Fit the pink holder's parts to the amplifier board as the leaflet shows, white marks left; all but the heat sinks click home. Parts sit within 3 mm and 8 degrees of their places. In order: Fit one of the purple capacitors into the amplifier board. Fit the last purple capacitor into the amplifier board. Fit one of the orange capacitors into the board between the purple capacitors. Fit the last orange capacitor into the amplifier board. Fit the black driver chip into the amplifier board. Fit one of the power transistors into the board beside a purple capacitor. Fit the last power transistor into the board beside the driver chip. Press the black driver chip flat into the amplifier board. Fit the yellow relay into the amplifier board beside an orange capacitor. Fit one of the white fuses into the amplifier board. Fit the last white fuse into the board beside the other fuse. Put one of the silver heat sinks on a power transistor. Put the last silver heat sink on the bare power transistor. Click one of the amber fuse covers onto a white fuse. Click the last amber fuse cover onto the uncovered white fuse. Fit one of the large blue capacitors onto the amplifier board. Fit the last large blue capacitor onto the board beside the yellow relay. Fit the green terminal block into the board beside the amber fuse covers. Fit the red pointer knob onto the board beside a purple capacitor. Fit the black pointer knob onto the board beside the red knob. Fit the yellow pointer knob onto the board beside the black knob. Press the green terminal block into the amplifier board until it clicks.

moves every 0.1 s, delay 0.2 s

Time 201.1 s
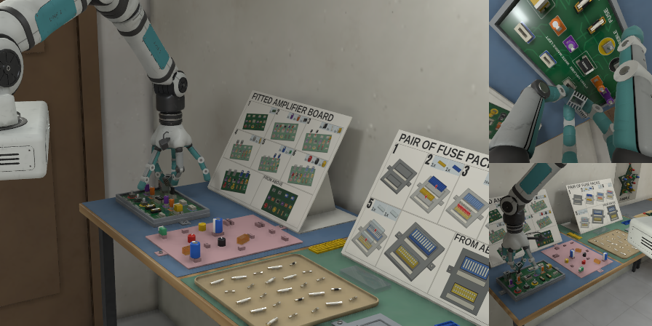C516 R452648737499600500450500587018t500483646i600468640m512516646r490510644l411471645e418519668

Rt501506497m495491496r502499499
Rt501506497
Rt501506497m495491495r501499499
Rt501506497
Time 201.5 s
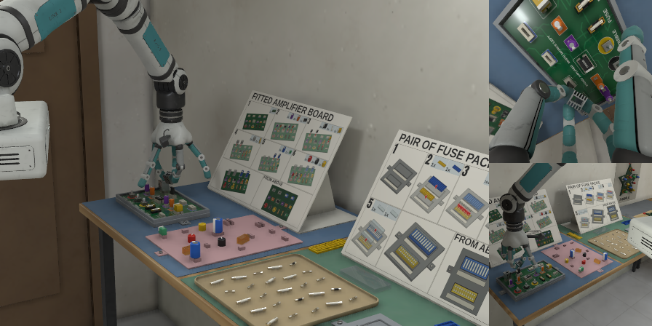C516 R453647737499600500450500587018t500483646i600468640m512516647r490509644l411471645e418518667

R500499499500502500500
R501499499500505500500t501506497
R503499500500508500500t501506497
R504498500500510500500t501506497
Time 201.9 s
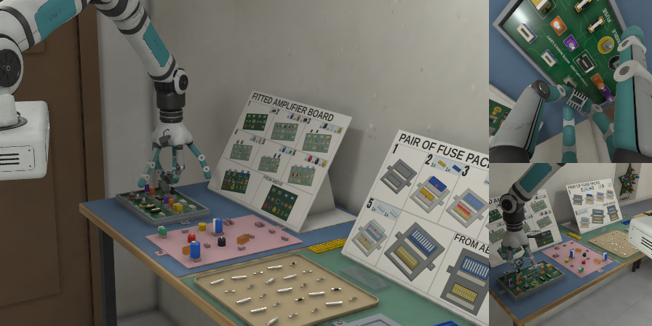C516 R453647737499600500452500588017t500483646i600468640m512516647r490509644l411471645e418518667

R503498500500509500500t501506497
R502499499501506499500t501506497
R501499499501503499500t501506497
R500498499500501500500t501506497
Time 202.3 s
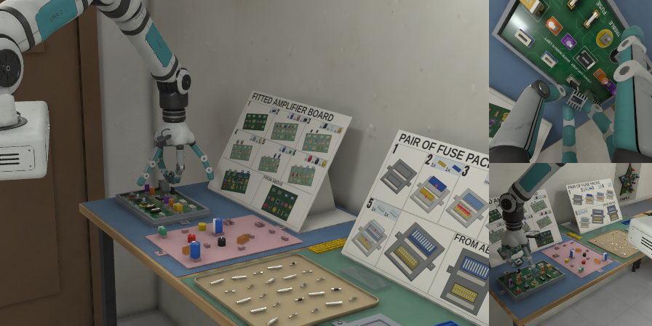C516 R455647738499600500464500593017t500483646i600468640m512516647r490509644l411471645e418519667

Rt501506497
Rt501506497
Rt501506497r500499500
R499500499t501506497
R499501499t501506497
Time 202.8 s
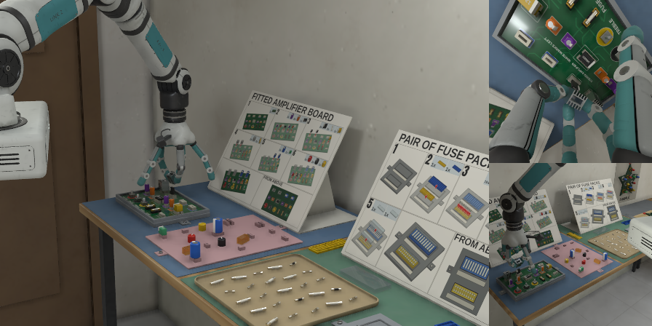C516 R455647738500600500465500594017t500483646i600468640m512516647r490509644l411471645e419519667

R499502499t501507497m495491495r501498499
R499503499t501507497
R499505499t501507497m494490495
R500505499t502508496m494490494r502499499
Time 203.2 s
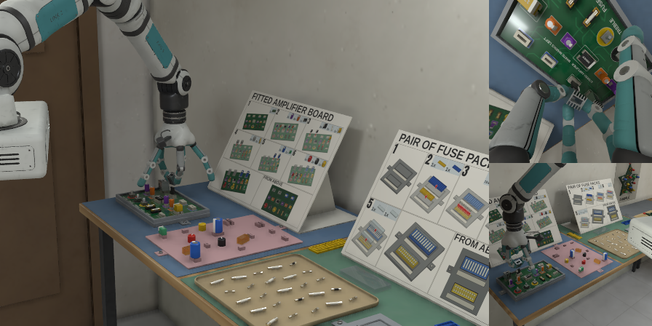C516 R455648738500600500465500594018t500483646i600468640m511516646r489509644l411471645e419520668

R500505499t502508496
R499505499t502508496r502498499
R499505499t502509495m494489494
R499505499t502509495
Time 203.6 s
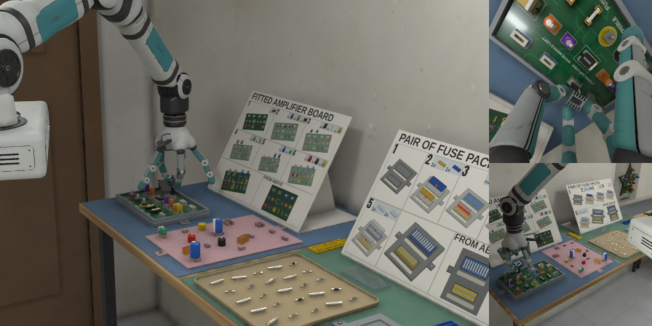C516 R455650738500600500465500594017t500483646i600468640m511516646r489508644l411471645e419522668

R499505498t502509495
R499505498t502509496
R499504498t502508496
Rt502508495
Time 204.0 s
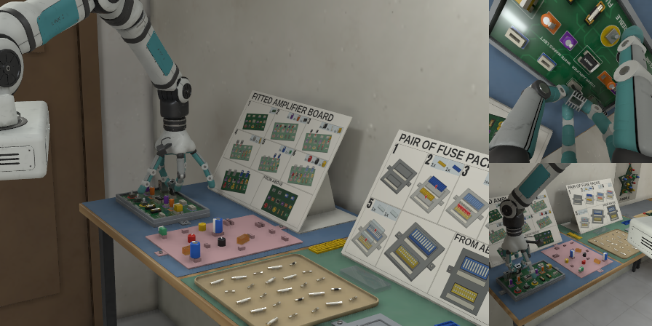C516 R455653738500600500465500594017t500484646i600468640m510516646r489508644l411471645e419523669

Rt502509495
Rt502509495m496488494r503499498
Rt501509495
Rt501509496m497489495
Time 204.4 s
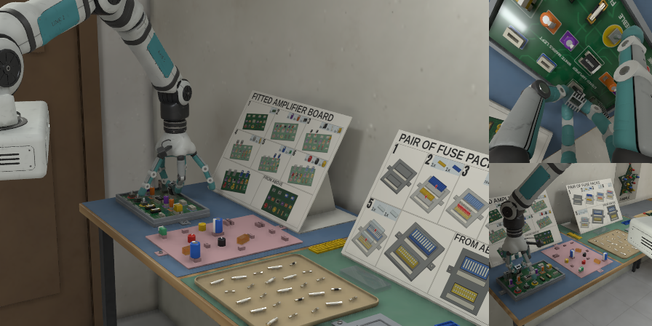C516 R455654738500600500465500594017t500483646i600468640m509516646r488507644l411471645e419524669

Rt501506497m498492496r502500499
Rt500502499m499498499r501500500
Rt500500499m500501500r500500501
Rt500499500m501501500r500501500
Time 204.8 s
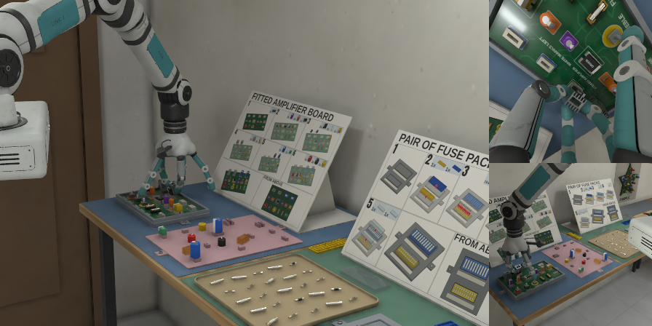C516 R455654738500600500465500594017t500483646i600468640m509516646r488508644l411471645e419524669

Rr500501500
Rt500499500m502501500r500502500
Rt500496499i502499499m504503500r499505500l497499499
Rt500494500i506498496m506505501r498509501l490497495
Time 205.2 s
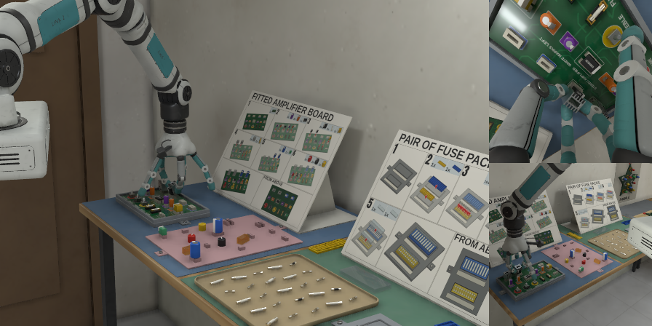C516 R455654738500600500465500594020t500481647i600468640m509517646r487508644l411471645e419524669

Rm507506502r498510502l484495491
Ri509497492m507507502r499510502l485495490
Ri507498494m507507502r501508501l487496490
Ri507498494m506508503r501503501l491497493
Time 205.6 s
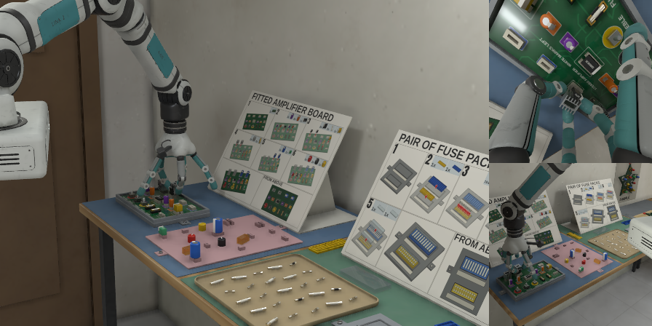C516 R455654738499600500465500594029t500476646i603467638m512517645r484516645l402468641e419524669

R499498500r501499500l494498495
Ri503499497m504507503r501497500
hold
Rm502505501l497499497
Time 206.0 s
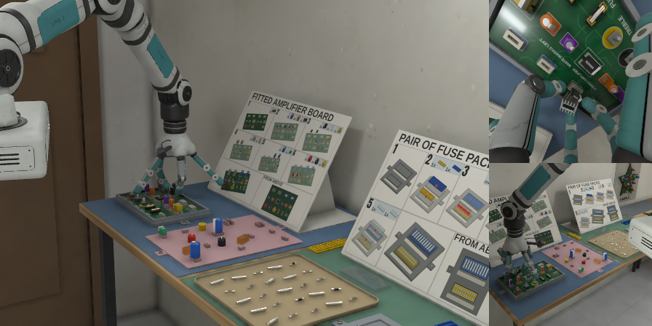C516 R455654737499600500465500594036t500475647i611464631m517520646r485522647l388464630e420524669

Rm501504501r501498500l496499496
Rm500504501
Rl497499497
Rm499503501l498499498
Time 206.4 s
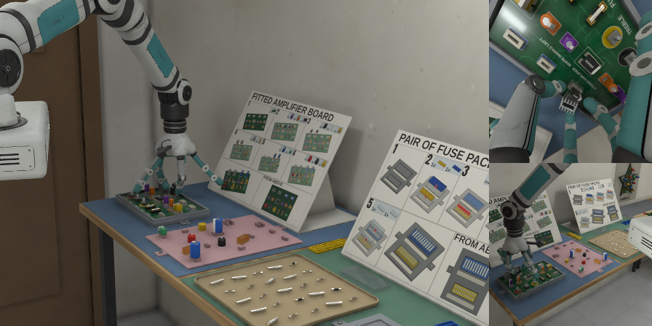C516 R455654738499600500465500594037t500475647i613464629m518522647r485521647l389464631e419524669

Rm499502500r501499499
R499498500m499502500r502499499l497499497
R500497501m499501500
R501494501m499501500
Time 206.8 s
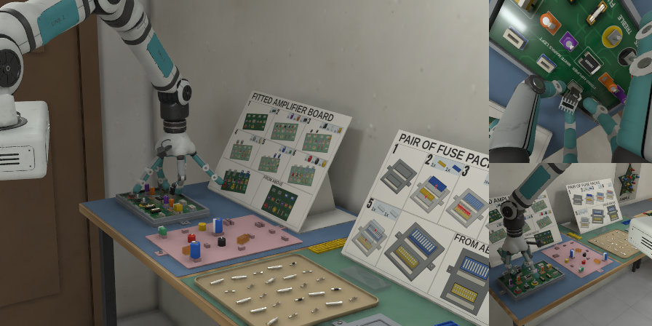C516 R455654738499600500465500594036t500475647i613464629m517523647r485520647l389464631e419524669

R501491500m498501500l498499498
R500488499r499500500
R500487498t500499500m500499500r499501500
R500488499500496500500m500498500r498502500
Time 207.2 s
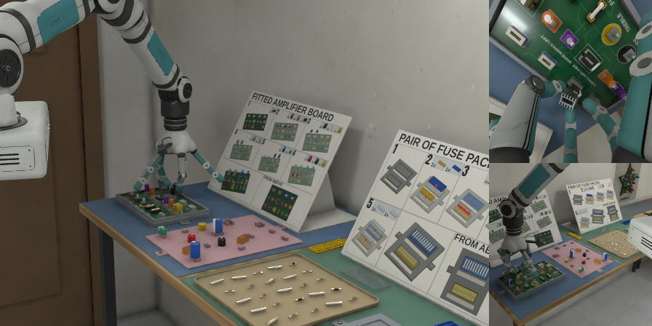C516 R455652738500600500465500594035t500475647i613464629m515523647r486519646l388464630e419523669

R500491500500490500500
R500494501500482499500
R501494503500474499500
R501495503500472500500
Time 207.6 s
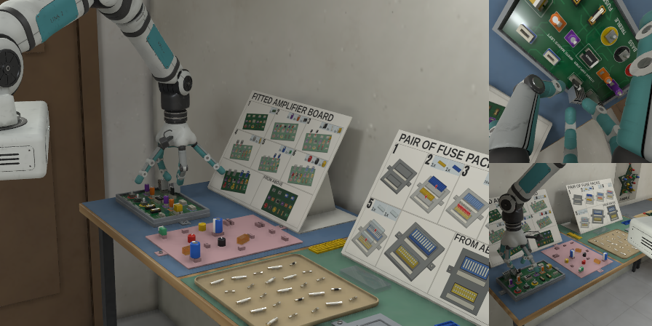C516 R456648738500600500459500591036t500474647i613464629m515522647r485521646l387463629e419520668

R501498502500474500500
R500499501500480500500
R499499500500488500500
R499498500500494500500
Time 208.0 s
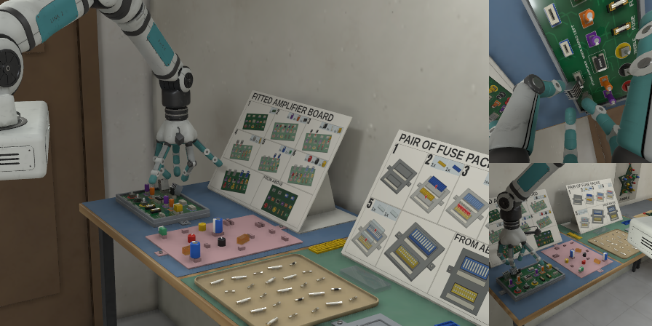C516 R456646740500600500427500569036t500474647i613464629m515522647r485521646l387463629e419521668

R500498499
hold
hold
R499499499
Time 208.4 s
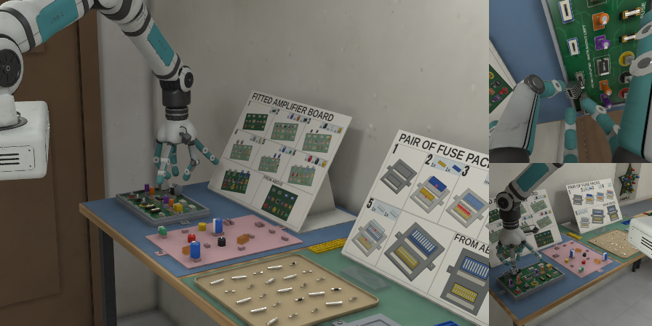C516 R456646740500600500419500559036t500474647i613464629m515522647r485521646l387463629e419521668

R499499498
R500499497 B500502500
R501499496 B500504500
R501499495 B499505500
R501499493 B499506500
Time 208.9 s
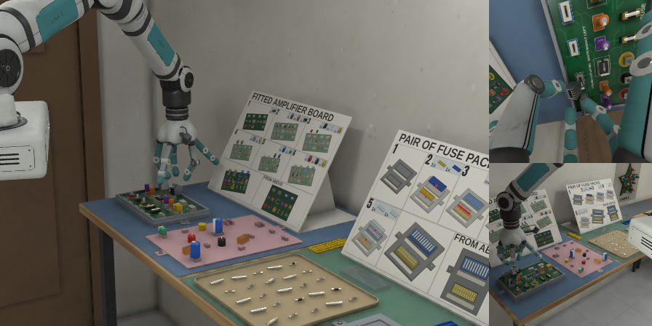C516 R457646740500600500420500559036t500474647i613464629m515522647r485521646l387463629e419521668

R502498490 B499508500
R503498489 B499510500
R503499489 B499511500
R503499488 B499512500
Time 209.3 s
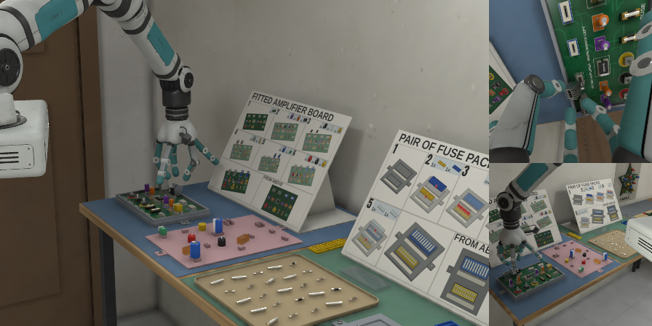C516 R457646740500600500420500559036t500474647i613464629m515522647r485521646l387463629e419520670

R503499486 B499513500
R504498485 B499514500
R504498485 B498515500
R504499484 B498516500
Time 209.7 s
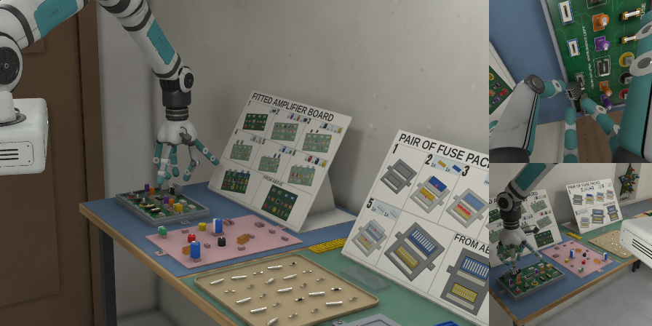C516 R457646740500600500420500559036t500474647i613464629m515522647r485521646l387463629e418517673

R504499484 B498516500
R505498484 B499516500
R505499483 B499516500
R505499484 B498517500
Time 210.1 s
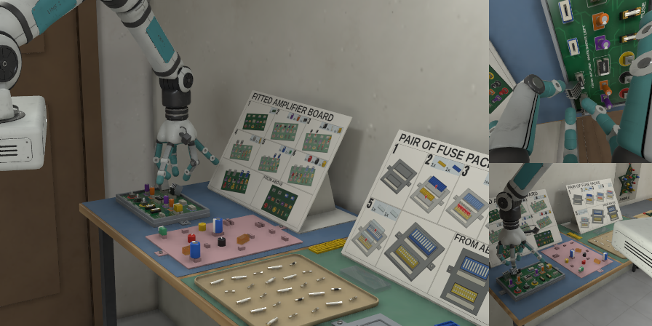C516 R456646740500600500420500559036t500474647i613464629m515522647r485521646l387463629e417513676

R504499484 B498516500
R503498484 B498516500
R505499484 B499515500
R505499485 B499515500
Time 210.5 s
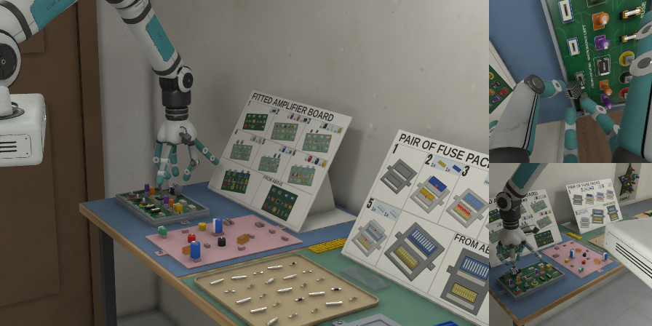C516 R456646740500600500420500559036t500474647i613464629m515522647r485521646l387463629e417510680

R504499487 B499514500
R503498488 B498513500
R502498488 B498511500
R502499489 B499510500
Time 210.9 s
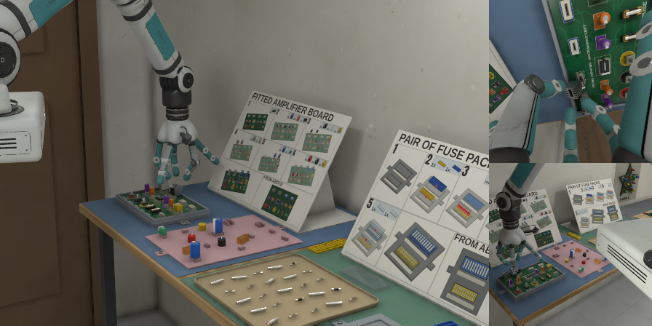C516 R457646741500600500420500559036t500474647i613464629m515522647r485521646l387463629e416508684

R503499491 B500509500
R502499492 B499507500
R501499493 B499506500
R500498495 B500504500
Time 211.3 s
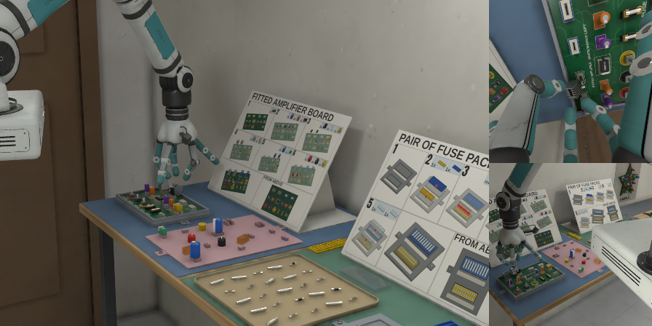C516 R457646741500600500420500559036t500474647i613464629m515522647r485521646l387463629e416507687

R500499497 B500502500
hold
hold
hold
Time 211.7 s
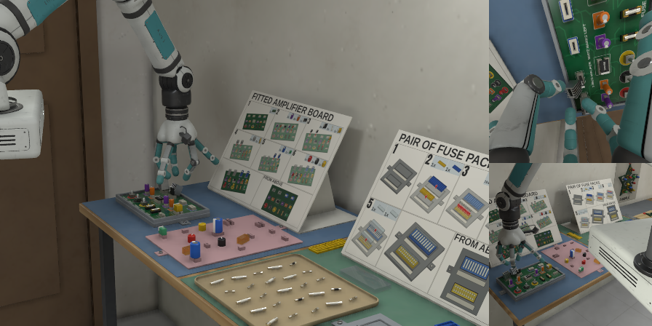C516 R456646741500600500420500559036t500474647i613464629m515522647r485521646l387463629e416506687

Rm500499500
R500498499500503499500t500501500
R500497500499508498500t500504498i499500501m498496498r502497499l501501501
R500497501497520497500t500501500i500499500m499498500r501499500
R500498502495531496500t500501499i500500501m499498499
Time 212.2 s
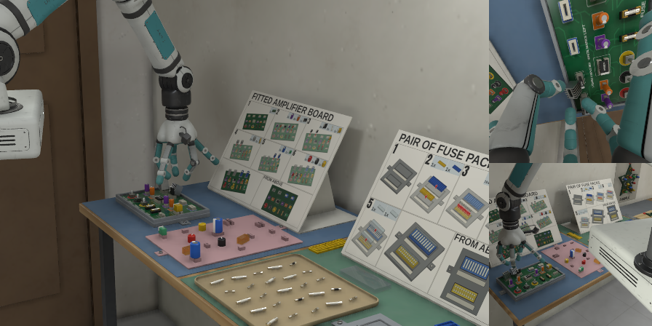C516 R457646741501600500421501561036t500474647i613464629m515521647r485521646l387463629e416506687

R501498503492538495500t500504498i497501503m497496498r502497498l502500502
R501499504491542495500t500499500i500501500m500499500r499500500l499499499
R502500504490545496500t500502499i499500500m498498499r502498499l501500501
R503501504489549498500t500505498i499500501m497496498r503496498l503501503
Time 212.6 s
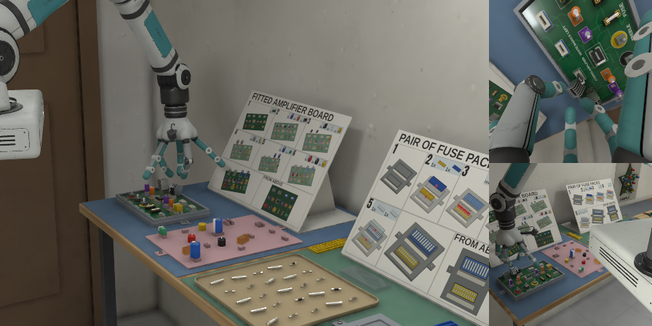C516 R457645742504599491452510587030t500477645i612463630m513518646r486520646l388464630e414508690

R504502504488551501500t500508497i496501503m496494497r505494497l507502506
R504502504488552503500i495502504l507503506
R503502503490549504500t500494504i505499495m504505503r497504503l496499496
R503502502492543505500t500492504
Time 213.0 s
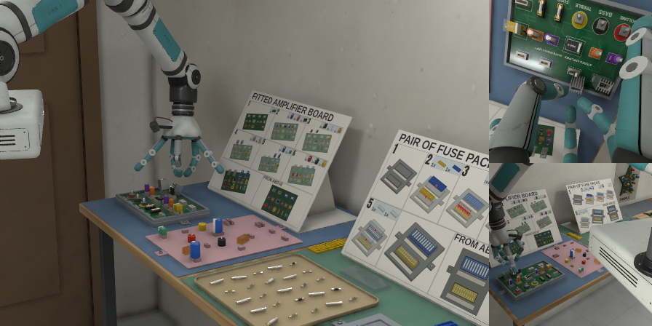C516 R458646743494596474521527594020t500482643i608465634m510514644r489516644l391464633e417520695

R502502501494532505500
R501502500497519504500m502503501
R500501500499509502500
hold
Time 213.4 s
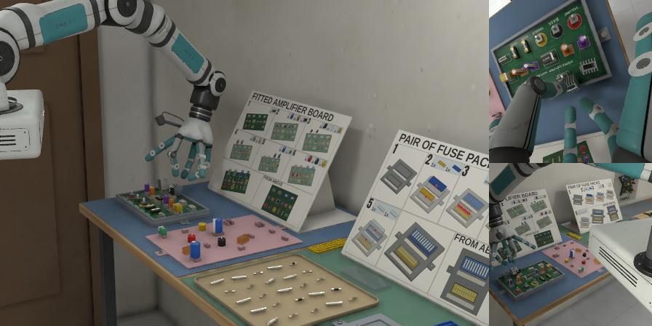C516 R459647745469591473569541560030t500477646i611464630m513518646r486519646l388464630e424534695

hold
hold
R498502498499499501500
R496506497498499503500
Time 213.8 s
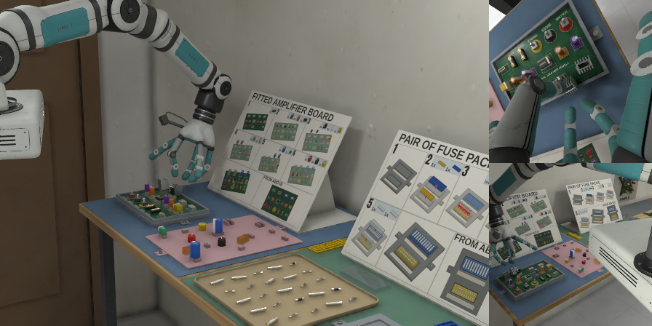C516 R459648745466590475573543553032t500476647i612464629m514519647r486520647l387463629e426536695

R495509496
R495510496499500501500
R495509496
R496507496
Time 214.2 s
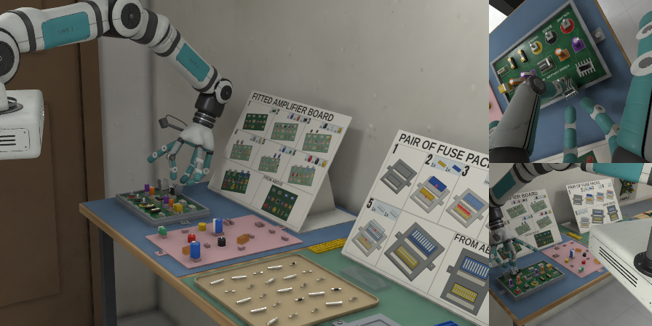C516 R458650744463589473571546553032t500476647i612464629m514519647r486520647l387463629e426539695

R497503497
R498502498
hold
hold
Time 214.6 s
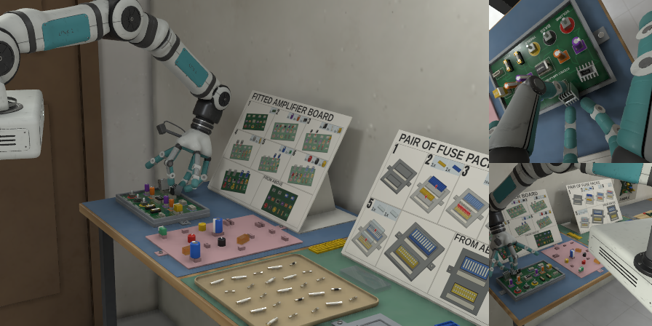C516 R457654743463589472571546553032t500476646i612464629m514519647r486520647l387463629e426541696

hold
Rm499499500r501498500
Rm497496500r503496500
Rr503496500
R499501498m497496500r503495500
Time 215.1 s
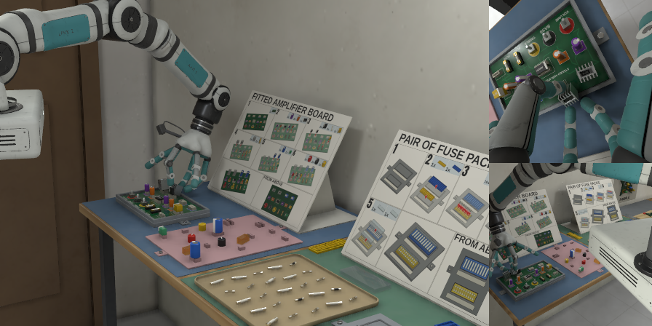C516 R457654744463588472571547553032t500476647i612464629m514519647r486519647l387463629e426541696

Rm497496500r503495500
Rm497496500r503495500
Rm496495500r504495500
R499500498501500500500m496495499r504495499
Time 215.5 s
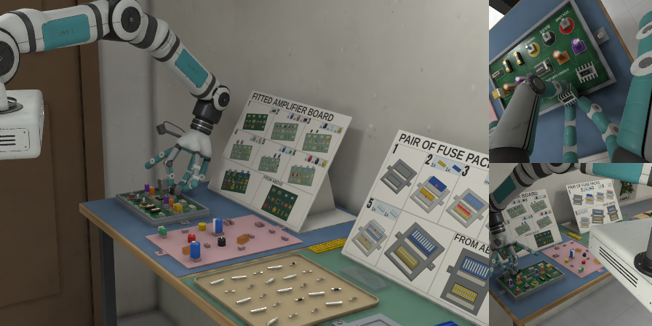C516 R456654744463588472571547553025t500476647i612464629m511515647r489514647l387463629e426541696

Rm496495499r504495499
Rr500499499
Rt500505498i499500501m498497498r503496497l501500501
R499500497t500507497i497501503m497496497r504495497l505501504
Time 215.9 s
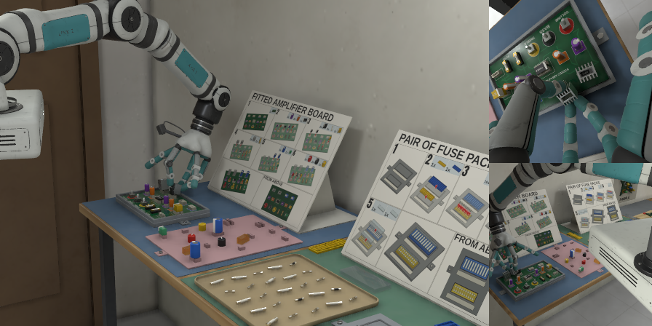C516 R456654744463589473571546553018t500475647i612464629m507510647r493510648l387463629e426541695

Ri496501503r504495497l506502505
Ri495501504l506502505
Rt500507497i495501504l505502504
Rt500508497i496501503m497496497r504494497l505502504
